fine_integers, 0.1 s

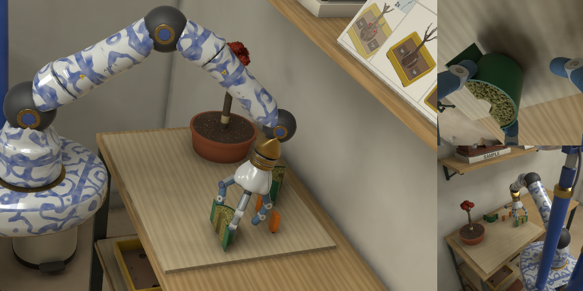R 538 17 69, -24 -9 -97, 76 -64 -13, 90, tips 0 -49 148, 48 28 147, -47 29 147. Base. Camera 440 -1360 1071, 2 86 -51, 99 6 14
53798,1687,6875,-27959,-13335,3997,9043,0,-4862,14768,4785,2795,14690,-4720,2942,14688,0,0,0

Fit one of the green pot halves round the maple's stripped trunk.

53683,3900,9221,-28398,-12237,3838,7553,0,-4407,14719,4869,2818,14685,-4262,2365,14689,-1,-2,0
